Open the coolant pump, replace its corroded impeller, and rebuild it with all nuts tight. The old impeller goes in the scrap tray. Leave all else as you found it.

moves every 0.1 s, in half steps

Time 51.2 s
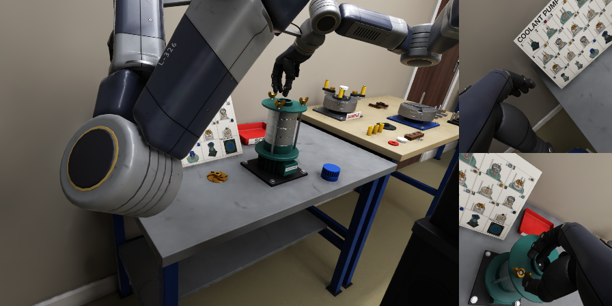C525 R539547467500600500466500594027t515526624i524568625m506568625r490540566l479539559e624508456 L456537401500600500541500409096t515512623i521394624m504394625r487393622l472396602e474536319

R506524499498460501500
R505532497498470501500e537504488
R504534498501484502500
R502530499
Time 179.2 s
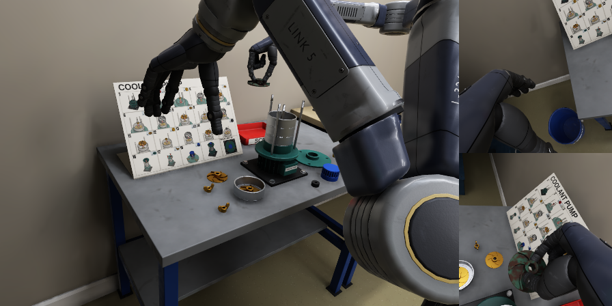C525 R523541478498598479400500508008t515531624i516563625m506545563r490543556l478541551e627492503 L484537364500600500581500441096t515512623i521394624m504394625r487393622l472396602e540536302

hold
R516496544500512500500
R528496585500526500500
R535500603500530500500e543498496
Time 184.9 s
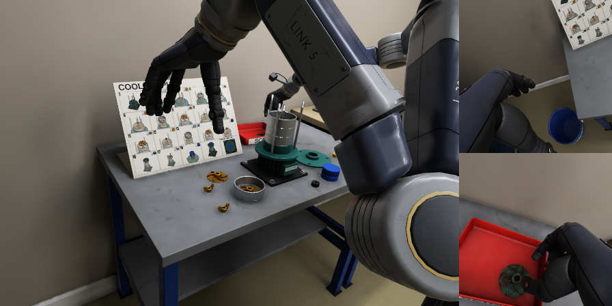C525 R546595553480598494469499595016t516525624i515568625m507543569r490542560l478541554e628515495 L484536365500600500581500441096t515512623i521394624m504394625r487393622l472396602e540536302

R498396496498506501500t499500500m500499503l501498503e530458518
R500396496498506501500l501499503e525456518
R500396496500506500500m500501502r500500502e520454517
R501398493500504500500l500500502e515452517
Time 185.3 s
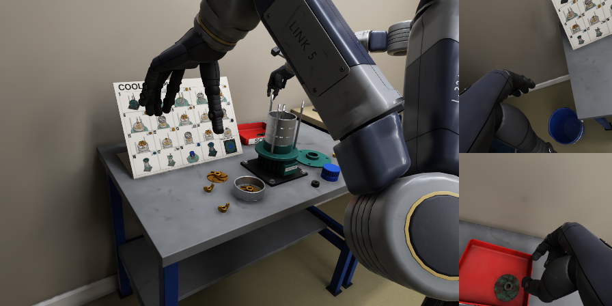C525 R546569553480598495474499597016t515525624i515569625m507542572r490542564l479539558e635506498 L484536365500600500581500441096t515512623i521394624m504394625r487393622l472396602e540536302

R498398488498504501500
R495402478497506499500m500501501r500499501
R492406466499506498500l500500501
R487418448500506500500r500499501e498460510
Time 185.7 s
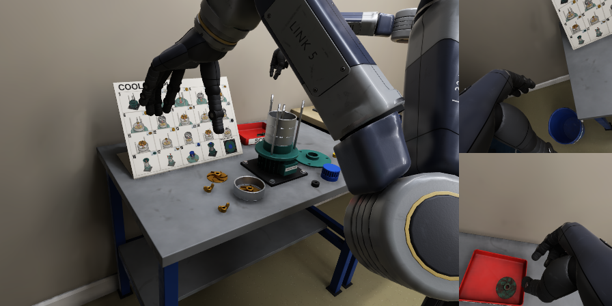C525 R544548547480598496478500598016t515525624i515569625m507543573r490541565l479539559e637497501 L484536365500600500581500441096t515512623i521394624m504394625r487393622l472396602e540536302

R482436430500506500500e497466508
R478462414500504500500e489482505
R476484405500504500500e475498504
R476496400497506499500e466502504
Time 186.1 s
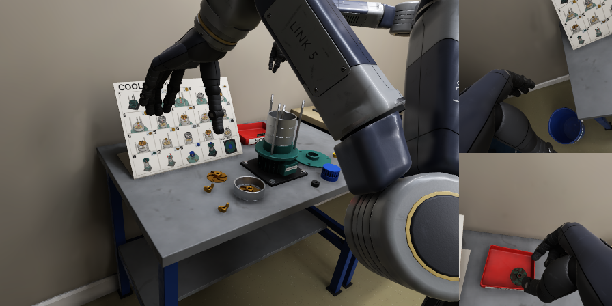C525 R540541531479598497482499598016t515525624i515569625m507543574r490540566l479539560e635492502 L484536365500600500581500441096t515512623i521394624m504394625r487393622l472396602e540536302

R476500400497506499500e462504504
R476500400500506500500e454506503
R476500400500506500500e446510501
R476500400e438508498
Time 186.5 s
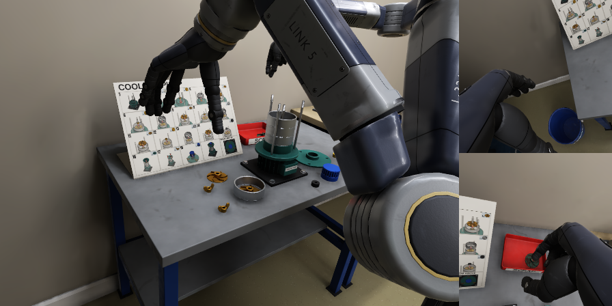C525 R534541507479598498487500599016t515525624i515569625m507543574r490540566l479539560e626494503 L484536365500600500581500441096t515512623i521394624m504394625r487393622l472396602e540536302

R477500406499504498500e433504496
R484500430499504498500
R490498458500502500500
R498498483
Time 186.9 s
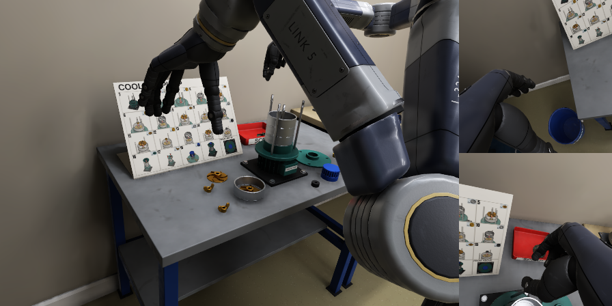C525 R530541493479598498489499599016t515525624i515569625m507543574r490540566l479539560e615495502 L484537365500600500581500441096t515512623i521394624m504394625r487393622l472396602e540536302

hold
hold
R502500499
B500501500
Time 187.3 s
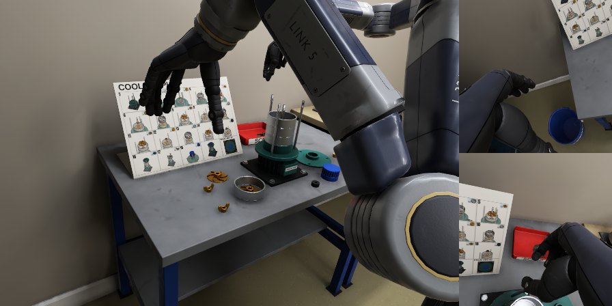C525 R530541493479598498489500599016t515525624i515569625m507543574r490540566l479539560e614495502 L484536365500600500581500441096t515512623i521394624m504394625r487393622l472396602e540536302

B501505498
B502513493
B504523487
B506532482
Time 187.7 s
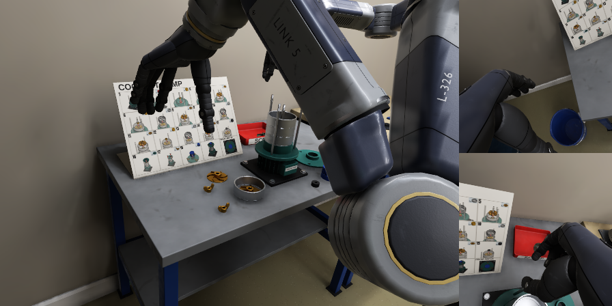C525 R529542491479598498492500600016t515525624i515569625m507543574r490540566l479539560e613495498 L479536364499600500579500439096t515512623i521394624m504394625r487393622l472396602e534536300

B508539479
B509546475
B511553471
B512557468
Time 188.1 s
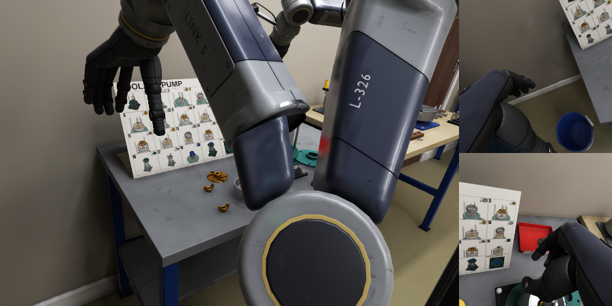C525 R522541483479598500500500600016t515525624i515569625m507543574r490540566l479539560e607495484 L462536359500600500574500433096t515512623i521394624m504394625r487393622l472396602e514536292

B513560467
B513562466
B513563465
B513562466
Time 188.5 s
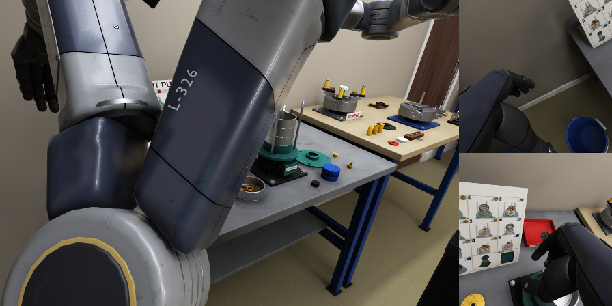C525 R512541473479598503511500599016t515525624i515569625m507543574r490540566l479539560e598495465 L440537357500600500566500425096t515512623i521394624m504394625r487393622l472396602e485536285

B512560467
B511556469
B510551472
B509545476
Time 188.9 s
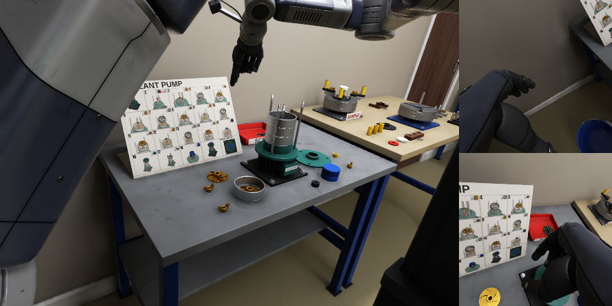C525 R503541464480598505520500598016t515525624i515569625m507543574r490540566l479539560e587495449 L420537356500600500559500419096t515512623i521394624m504394625r487393622l472396602e458536280

B508537480
B506529484
B504521488
B502511493
